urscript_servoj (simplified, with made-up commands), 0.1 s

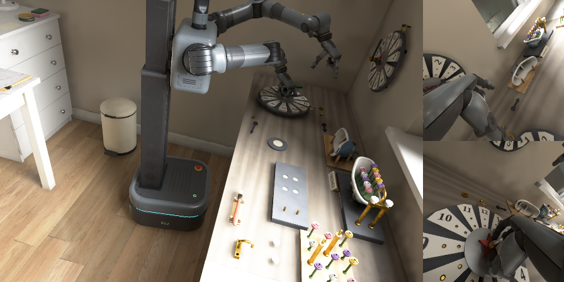R joints 104 0 -100 72 80 -89 135, 548 168 813, 1 0 -100, 75 -67 0, 12, tips 17 26 107, 25 64 109, 6 44 68, -13 42 60. L joints 100 59 -81 95 94 -57 25, 660 61 1033, 1 0 -100, -82 57 -1, 71, tips 17 12 122, 29 -106 124, 6 -44 75, -13 -40 66. Torso joints 530. Base. Camera 118 -1282 1530, 5 80 -60, 99 5 15
right: servoj([1.8145, 0.0082, -1.7498, 1.2552, 1.3923, -1.5461, 2.3506])
right: rq_move(224)
right: set_thumb([0.017, 0.026, 0.107])
right: set_index([0.025, 0.064, 0.109])
right: set_middle([0.006, 0.044, 0.068])
right: set_ring([-0.013, 0.042, 0.060])
left: servoj([1.7517, 1.0377, -1.4086, 1.6504, 1.6481, -0.9889, 0.4337])
left: rq_move(67)
left: set_thumb([0.017, 0.012, 0.122])
left: set_index([0.029, -0.106, 0.124])
left: set_middle([0.006, -0.044, 0.075])
left: set_ring([-0.013, -0.040, 0.066])
set_torso([0.530])
set_base([0.000, 0.000, 0.0000])

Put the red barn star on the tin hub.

right: servoj([1.8131, 0.0058, -1.7508, 1.2515, 1.3925, -1.5457, 2.3488])
right: rq_move(255)
right: set_thumb([0.017, 0.029, 0.106])
right: set_index([0.024, 0.059, 0.107])
right: set_middle([0.006, 0.044, 0.067])
right: set_ring([-0.014, 0.042, 0.059])
left: servoj([1.7514, 1.0370, -1.4085, 1.6489, 1.6487, -0.9890, 0.4327])
left: rq_move(68)
left: set_index([0.028, -0.106, 0.124])
set_base([0.000, 0.000, -0.0001])
